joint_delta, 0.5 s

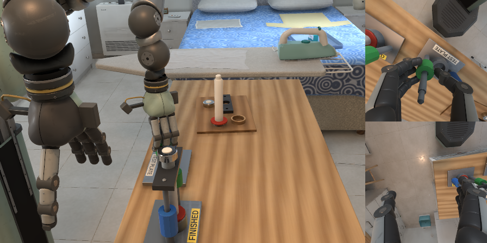R joints -12 128 14 112 -73 33 36, 434 -441 1160, 0 0 -100, 0 100 0, 126, tips 0 -75 145, 23 74 147, 0 74 147, -23 74 147. L joints 110 7 -115 105 -60 12 132, 450 -33 986, 0 -6 -100, -56 83 -5, 37, tips 0 26 145, 23 -17 144, 0 -29 147, -23 -20 145. Torso joints 790. Base. Camera 699 -846 1494, -20 86 -47, 98 19 -6

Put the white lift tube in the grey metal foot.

R500501501500500500501500i500500500m500500500r500500500 L608555541525457612413528t500515500i500477502m500488499r500481502 B500500500
